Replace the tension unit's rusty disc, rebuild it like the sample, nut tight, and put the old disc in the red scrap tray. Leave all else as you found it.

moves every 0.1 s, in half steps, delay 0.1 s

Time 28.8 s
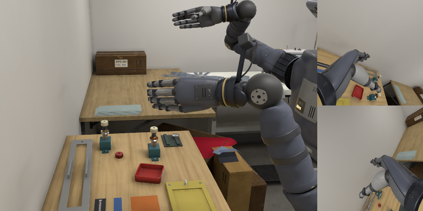C519 R523521549415517450450504586096t515488623i521606624m504606625r487607622l472604602e587551620 L510553437464524590593502537096t515512623i521394624m504394625r487393622l472396602e588613390

hold
B502500495
B507500481
R499500502 B514500463
L494502504 B520499449
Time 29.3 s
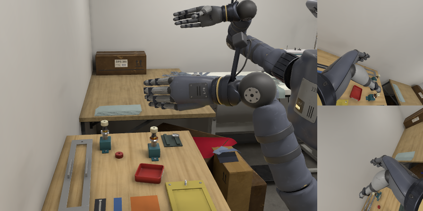C519 R524520555412517455455504589096t515488623i521606624m504606625r487607622l472604602e591551622 L504553444469523592595502532096t515512623i521394624m504394625r487393622l472396602e580613393

L494502506 B523499440
R499502504 B524499437
B524499439
B521499447
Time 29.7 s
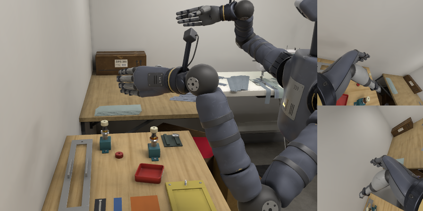C519 R527521578406517472472504596096t515488623i521606624m504606625r487607622l472604602e606551630 L486553472487524596599502513096t515512623i521394624m504394625r487393622l472396602e551613407

B515499460
B508500478
R503498497
R503496492 L504498493
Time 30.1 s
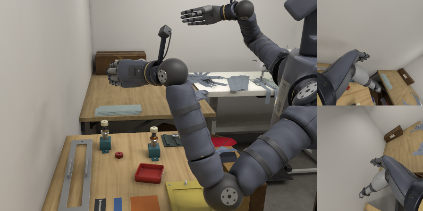C519 R530521587404517480480505598096t515488623i521606624m504606625r487607622l472604602e613551633 L481553485495524597600502505096t515512623i521394624m504394625r487393622l472396602e540613415

hold
hold
L499500502
hold
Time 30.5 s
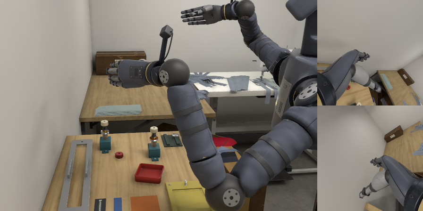C519 R529521586404517479480504598096t515488623i521606624m504606625r487607622l472604602e612550633 L481553484494524597600502505096t515512623i521394624m504394625r487393622l472396602e541613414

hold
hold
R500500500
hold
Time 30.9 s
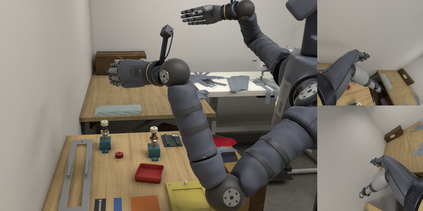C519 R530521586404517479480504598096t515488623i521606624m504606625r487607622l472604602e612550633 L481553484494524597600502506096t515512623i521394624m504394625r487393622l472396602e541613414

hold
Li501500500r500507501l500501500
Li502500500m501500500r500533498l502518507
Lm502500500r502561474l505549500
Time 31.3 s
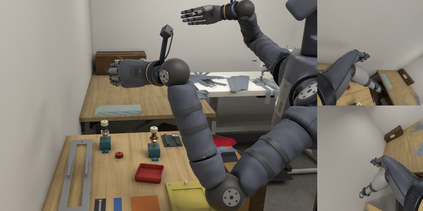C519 R530521586404517479480504598096t515488623i521606624m504606625r487607622l472604602e612550633 L481553484494524597600502506096t515512623i522395624m504394625r487406623l472401605e541613414

Lr502554453l507562474
Li501500500r504529453l505542454
Lr502506474l503513462
Lr500501491l501500483
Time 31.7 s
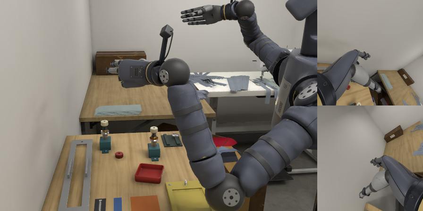C519 R530521586404517479480504598096t515488623i521606624m504606625r487607622l472604602e612550633 L481553484494524597600502505096t515512623i524395624m506394625r490460572l478461566e541613414

Lr500500495l501500494
L502500501499500502500t500493501i500510501m500507500r500499496l500500496
L504504501496502505500t500488501i500515501m500512500
L506508502491504508500t500488501i500513500m500512500
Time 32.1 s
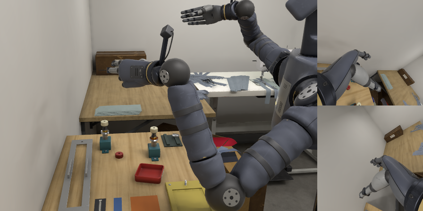C519 R530521586404517479480504598096t515488623i521606624m504606625r487607622l472604602e612550633 L482553484494525597600504505088t515505624i524405626m506401625r490460567l479461560e541613414

L507510504485508512500t500488500i500511500m500512500
L509514505481510517500t500487500i500512500m500512500
L513516506478510520500t500487500i500512500m500512500
L514518509478510522500t500489500i500505500m500511500
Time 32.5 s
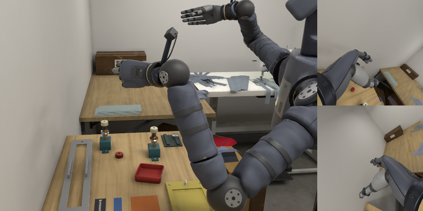C519 R530521586404517479480504598096t515488623i521606624m504606625r487607622l472604602e612550633 L484557485497537593599516497056t515490624i524420625m506416625r490459566l479461560e542612411

L514518509477512524500t500496500i500504500m501505500
L514520509476512521500t500497500i500502500m501504500
L514520507476512521500
L514518507475512523500t501486498i499507499m500508498r500500498l500500498
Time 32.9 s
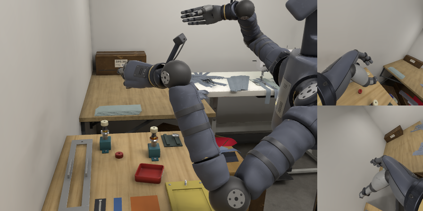C519 R530521586404517479480504598096t515488623i521606624m504606625r487607622l472604602e612550633 L487562486497553585594531484046t515484624i524424625m507423625r490459566l479461560e542611408

L516520510476512521500t500497500i500502500m500502500r499500500l501500500
L516520510476512521500t500502500i500498500m500499500l500500501
L516520510475512523500r500500501l500500501
L514518507477512524500
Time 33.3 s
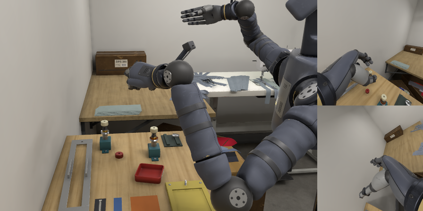C519 R530521586404517479480504598096t515488623i521606624m504606625r487607622l472604602e612550633 L490567488493567574585543468042t515482624i523424625m507425625r490459566l478461560e543610406

L514520507478512522500
L516520510476512521500
L518520510476512521500
L516520510476510521500
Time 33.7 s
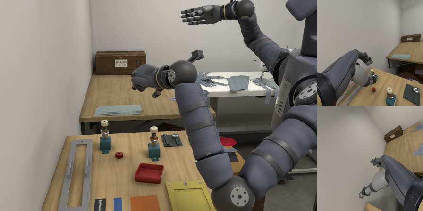C519 R530521586404517479480504598096t515488623i521606624m504606625r487607622l472604602e612550633 L493572490487578561573549453044t515483624i523423625m507424625r490459566l478461560e543608403

L516520510476512521500
L516520508477512524500
L516520508477512524500
L516522510476512521500
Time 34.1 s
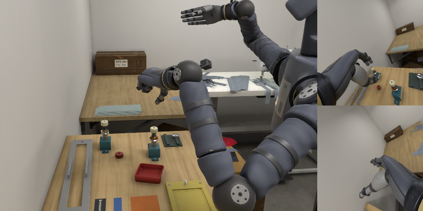C519 R530521586404517479480504598096t515488623i521606624m504606625r487607622l472604602e612550633 L496577491477585548559551438044t515483624i523423625m507424625r490459566l478461560e543606402

L516522510476512521500
L518522510476512521500
L516522510476512521500
L516520510478510522500
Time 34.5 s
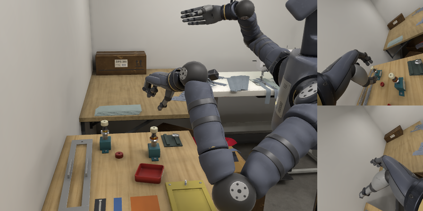C519 R530521586404517479480504598096t515488623i521606624m504606625r487607622l472604602e612550633 L500582493466588534544547423044t515483624i523423625m507424625r490459566l478461560e542605401

L514518507481510519500
L513514506485508514500
L507510504488506511500
L506506502494504506500
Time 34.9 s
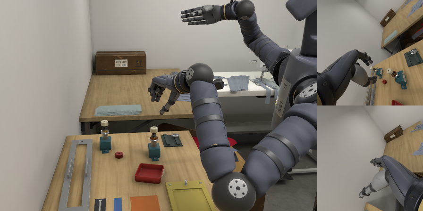C519 R530521586404517479480504598096t515488623i521606624m504606625r487607622l472604602e612550633 L502585494457587525534541416044t515483624i523423625m507424625r490459566l478461560e542604401

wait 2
L500500500500500500500
hold
L499500502498502499500t500497500i500501500m500501500
L499502504497504497500t501489498i500505499m499505499r500500498l500500499
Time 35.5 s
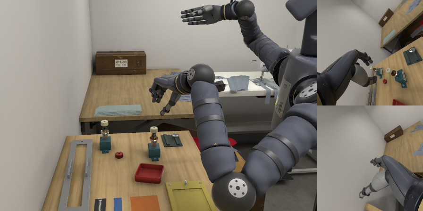C519 R530521586404517479480504598096t515488623i521606624m504606625r487607622l472604602e612550633 L502586494457587525533541415044t515483624i523423625m507424625r490459566l478461560e542603401

L496508507494510494500t500497500i500501500m500501500r500501500l501500500
L494514511489516488500t500489498i500506499m500505499r500500498l501500499
L493516514486520485500t499505501i500499501m500499501r500500501l500500501
L492518516482522483500
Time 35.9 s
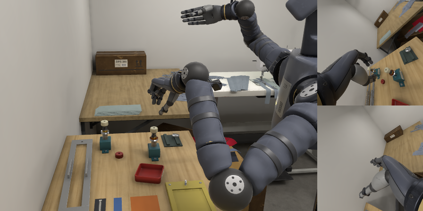C519 R530521586404517479480504598096t515488623i521606624m504606625r487607622l472604602e612550633 L501588496465591523527533410030t515473623i523428625m506428624r490460565l479461559e539601404

L492520518481524481500m500497501
L492520518481526481500
L492520518483526481500
L492520518483524481500
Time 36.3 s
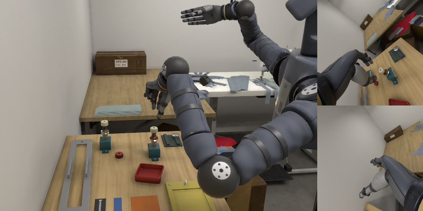C519 R530521586404517479480504598096t515488623i521606624m504606625r487607622l472604602e612550633 L500593499482597514512517402040t515480624i523426626m506426625r490460566l478461560e533597412

L492520518483524481500
L492518516484522484500
L494516513487518487500
L497512509490512492500
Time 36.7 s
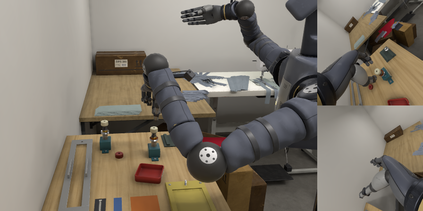C519 R530521586404517479480504598096t515488623i521606624m504606625r487607622l472604602e612550633 L499597503497600504496504400040t515481624i523425626m506426625r490460566l478461560e528593421

L498506506493506496500
hold
hold
hold
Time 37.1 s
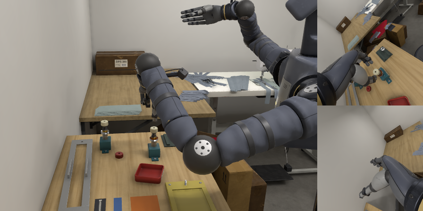C519 R530521586404517479480504598096t515488623i521606624m504606625r487607622l472604602e612550633 L499599504500600500492500400040t515481624i523425626m506426625r490460566l478461560e527592423

L498508499502508501500t501496500i500503500m500502500
L497520501502518501500t501483497i500509498m500508498r500500498l501500498
L497532503500526500500t501494499i500504499m500503499r500500499l501500499
L495538502498534499500t501483496i499509498m500509498r500500498l500500498
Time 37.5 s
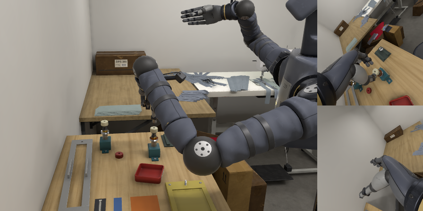C519 R530521586404517479480504598096t515488623i521606624m504606625r487607622l472604602e612550633 L498603504500600500480500402023t516470623i523432624m506431624r490460565l479461559e527594424

L495534502500538500500t499507502i500497501m500498501r500500501l500500501
L495528502500542500500
L497516501500556500500
L500506500500572500500t500505500e481460544
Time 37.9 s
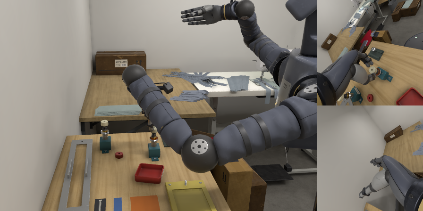C519 R530521586404517479480504598096t515488623i521606624m504606625r487607622l472604602e612550633 L497609504500600500447500415031t515475625i523429625m506429625r490460566l479461560e526593431

L502502501500582500500e476430540
L499502502500582500500e479418542
L498502499500582500500e484420554
L500502500500576500500e492432554
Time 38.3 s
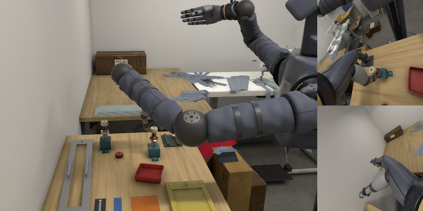C519 R530521586404517479480504598096t515488623i521606624m504606625r487607622l472604602e612550633 L497609505500600500407500463033t515478624i523429625m506429625r490460566l479461560e522577441

L500500500500546500500
L498500499500516500500
hold
hold
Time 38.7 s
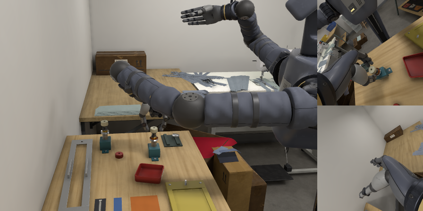C519 R530521586404517479480504598096t515488623i521606624m504606625r487607622l472604602e612550633 L497610505501600500401501483033t515478624i523429625m506429625r490460566l479461560e521572446

hold
L502500501
Lt500495500i500505500m500505500e499492497
L500500500
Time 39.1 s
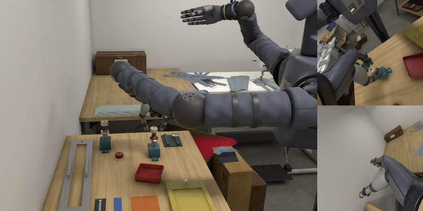C519 R530521586404517479480504598096t515488623i521606624m504606625r487607622l472604602e612550633 L497610505501600500402500483032t515477624i523430625m506430625r490460566l479461560e521572446

Li500505500m500505500
Lt500496500i500505500m500505500
Li500505500m500505500
Lt500501500i500505500m500505500
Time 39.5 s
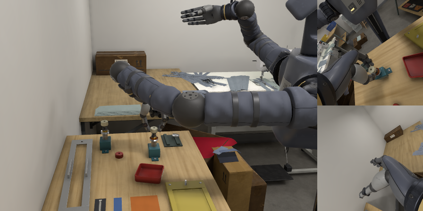C519 R530521586404517479480504598096t515488623i521606624m504606625r487607622l472604602e612550633 L497610505501600500402500483021t515472624i524436626m506436626r490460566l479461560e521572446

Lt500496499i500502499m500502499
Lt501487497i499505498m500505498r500500497l500500498
Lt502479494i499509497m499508496
Lt502479493i498510497m499509496r500500497l501500497
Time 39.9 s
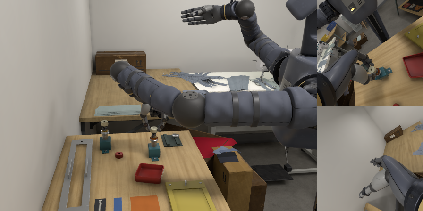C519 R530521586404517479480504598096t515488623i521606624m504606625r487607622l472604602e612550633 L497610505500600500402500483019t515471624i524437625m506437625r490460564l479461558e521572446

Lt502479493i498512496m499511495r500500497e499488497
Lm500510496r500500497l501499498
Lr500500497l500500498
L500500500500498500500t501480493r500500497l500500498e499488497
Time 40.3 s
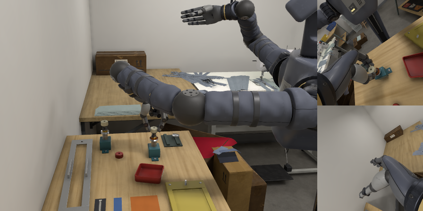C519 R530521586404517479480504598096t515488623i521606624m504606625r487607622l472604602e612551633 L497610505500600500402500482018t516470624i524437625m506438625r490460561l479460555e521570446

L500500500500494500500e501488490
L502498501502488501500r500499497l500499498e499494485
L500498500502482501500
L500500500500480500500
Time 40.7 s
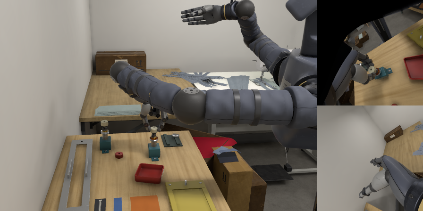C519 R529521586404517479480504598096t515488623i521606624m504606625r487607622l472604602e612550633 L497610505500600500403500474018t514470624i524438625m506437625r491459557l479460553e521569442

L500500500500478500500r499499499l500499498
L499498502500476500500e499494478
L499498502500476500500
L500500500500474500500t504479494r500498499
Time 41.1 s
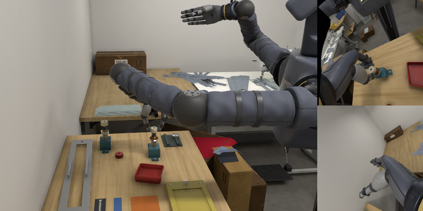C519 R530521586404517479480504598096t515488623i521606624m504606625r487607622l472604602e612550633 L497610505500600500410500457018t514470624i524438625m506437625r490458556l478459551e521568437

L500498500500472500500
L500498500500468500500
L500500500500458500500
L500500500502446501500
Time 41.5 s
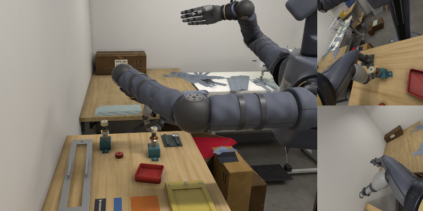C519 R530521586404517479480504598096t515488623i521606624m504606625r487607622l472604602e612550633 L497610505500600500424500435018t514470624i524438625m506438625r490457556l478459551e522570430

L500500500499430502500
L500500500500414500500
L500500500502404501500
L500500500500404500500
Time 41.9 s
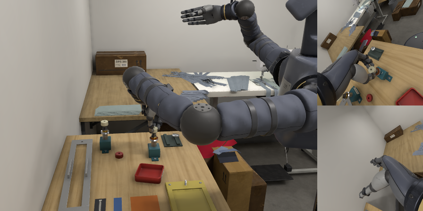C519 R530521586404517479480504598096t515488623i521606624m504606625r487607622l472604602e612551633 L497610505499600499476499403018t514470624i524438625m506438625r490457556l478459551e526570413

L500500500500408500500e521464450
L500500500502414501500
L500500500503418499500
L499500502501420498500e502462501
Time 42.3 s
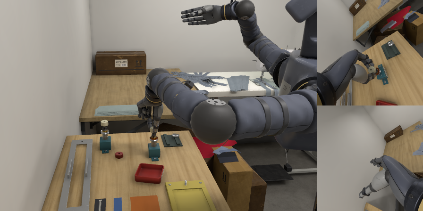C519 R530520586404517479480504598096t515488623i521606624m504606625r487607622l472604602e612551632 L497610505500600500541500409018t514470624i524438625m506437625r490457556l478459551e530562406

L499500502500420500500
L500500500500418500500t505479493
L500500500500410500500e483476549
L500500500500400500500
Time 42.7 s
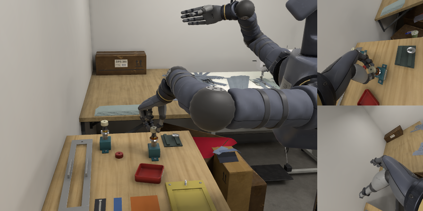C519 R530521586404517479480504598096t515488623i521606624m504606625r487607622l472604602e612550633 L497610505500600500587500451018t515470624i524438625m506438625r490457556l478459551e528556412

L500500500500398500500
L499500502500398500500e477488591
L499500502498396499500
L499500502498396499500e490478602
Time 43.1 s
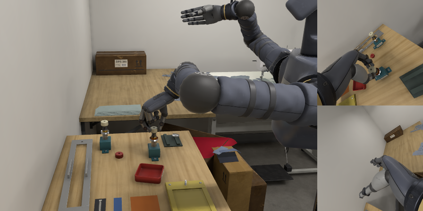C519 R530520586404517479480504598096t515488623i521606624m504606625r487607622l472604602e612550633 L497609505500600501596500526018t515470624i524438625m506438625r490457556l478459551e523554430

L499500502499398497500e502454598
L500500500499398497500e513440598
L500500500498398499500e517450591
L500500500498398499500e521462586
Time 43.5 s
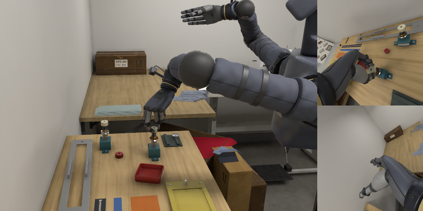C519 R530520586404517480480504598096t515488623i521606624m504606625r487607622l472604602e612550633 L497610505499600500551500586018t515470624i524438625m506438625r490457556l478459551e525543450

L500500500501396498500e519478574
L500500500501410498500e513496555
L500500500501450498500
L500500500501484498500
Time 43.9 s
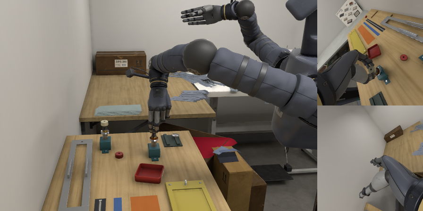C519 R530521586404517479480504598096t515488623i521606624m504606625r487607622l472604602e612550633 L497609505499600500493500600018t515470624i524438625m506438625r490457556l478459551e528540462

hold
hold
L500500500501504498500t503486496i499507498m500506498
L500500500501510498500t501497499i500502499m500502499
